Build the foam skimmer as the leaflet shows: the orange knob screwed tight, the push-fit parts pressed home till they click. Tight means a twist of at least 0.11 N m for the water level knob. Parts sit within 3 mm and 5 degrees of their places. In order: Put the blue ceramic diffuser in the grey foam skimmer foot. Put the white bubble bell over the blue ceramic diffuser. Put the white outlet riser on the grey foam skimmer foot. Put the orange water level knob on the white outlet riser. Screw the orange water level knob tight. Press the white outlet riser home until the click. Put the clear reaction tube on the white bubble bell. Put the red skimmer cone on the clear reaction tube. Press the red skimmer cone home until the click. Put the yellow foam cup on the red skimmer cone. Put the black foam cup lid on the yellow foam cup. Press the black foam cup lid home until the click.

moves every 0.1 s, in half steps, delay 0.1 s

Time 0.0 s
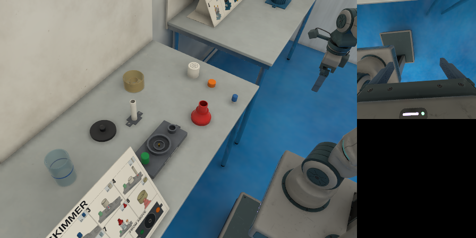C550 R637664436501600500550500586110e645588350

hold
B504500501
B515500505
B531500510
B546501515
B557501519
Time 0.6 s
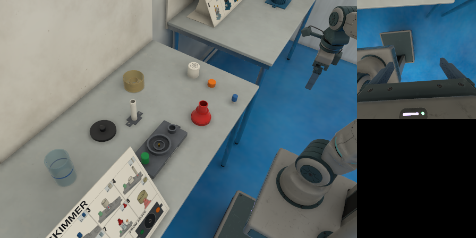C550 R630664440500600500549500587110e640588353

B562501520
B563501519
B558501519
B550501516
B537501511
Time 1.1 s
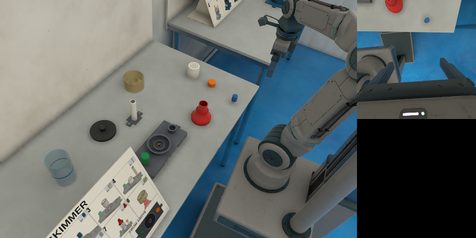C550 R597664453501600500543500590110e614588367

B521500506
hold
hold
hold
hold
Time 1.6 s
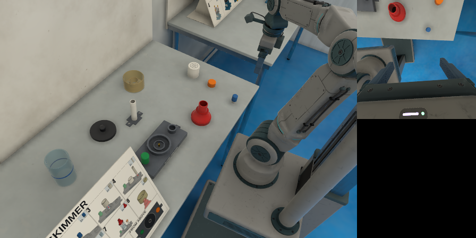C550 R589664456501600500542500591110e605588372

hold
hold
hold
R497526511500502500460
R494554525500504500460
R489582538500506500460
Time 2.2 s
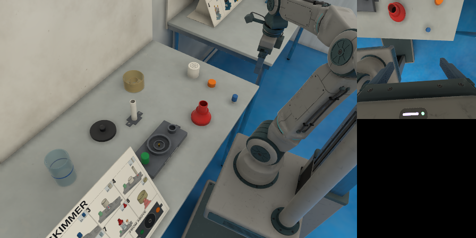C550 R589666457501600500542500591099e604588373

R487596542500506500485
R489602544500508500500
R487604545500508500500
R489602546503508500500
R489602544503508500500
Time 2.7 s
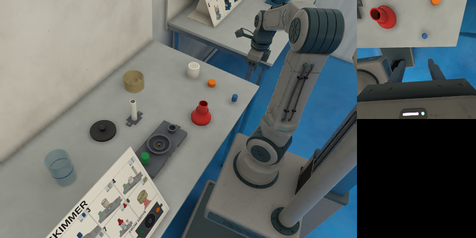C550 R586689467500600499547501588055e582587391

R490602542503508500500
R489600541500506500500
R492586532500506500500
R494568522
R495538510
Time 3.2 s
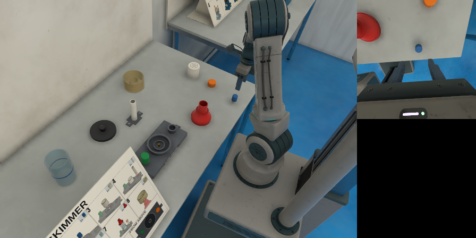C550 R583714477501600499552500585055e563596415

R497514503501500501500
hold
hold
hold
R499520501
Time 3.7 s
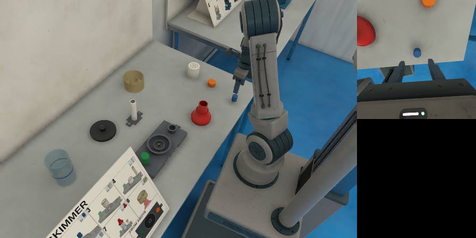C550 R582718479500600500553500585055e562598419

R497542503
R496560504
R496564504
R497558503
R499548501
